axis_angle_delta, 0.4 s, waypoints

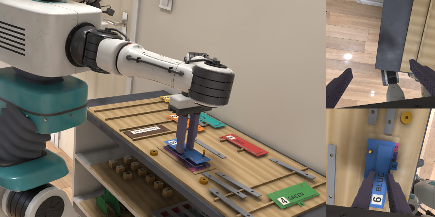R 287 -368 848, -1 0 -100, -96 28 1, 27. L 410 180 953, 0 0 -100, 0 -100 0, 128. Base. Camera -705 -971 1399, 76 54 -35, 61 -79 11

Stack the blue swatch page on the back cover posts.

right position: 0.0 0.0 -1.1; gripper: 1.9
